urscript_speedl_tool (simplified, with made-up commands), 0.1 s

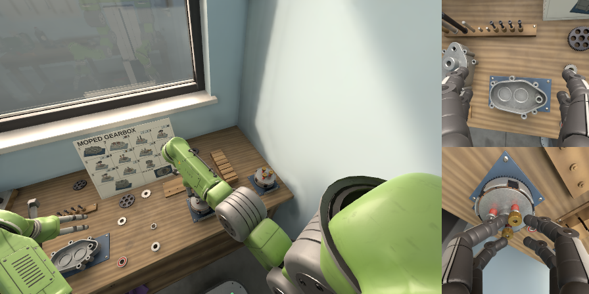R -81 671 377, 29 95 -9, 31 0 95, 23, tips 19 -20 147, 18 20 147, -18 20 146, -18 -20 147. L -553 613 196, -29 91 30, 89 15 43, 126, tips 18 74 147, 18 -74 147, -18 -74 147, -18 74 147. Base. Camera 778, 0 72 70, 100 0 0

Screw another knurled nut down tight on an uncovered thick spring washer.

right: speedl(in_tool([0.000, -0.018, -0.004, 0.24, -0.01, 0.75]), a=5)
right: rq_move(228)
right: set_thumb([0.000, 0.000, 0.000])
right: set_index([0.000, 0.000, 0.000])
right: set_middle([0.000, 0.000, 0.000])
right: set_ring([0.000, 0.000, 0.000])
left: speedl(in_tool([0.000, 0.000, 0.000, 0.00, 0.00, 0.00]), a=5)
left: rq_move(0)
left: set_thumb([0.000, 0.000, 0.000])
left: set_index([0.000, 0.000, 0.000])
left: set_middle([0.000, 0.000, 0.000])
left: set_ring([0.000, 0.000, 0.000])
set_base([0.000, 0.000, 0.00])
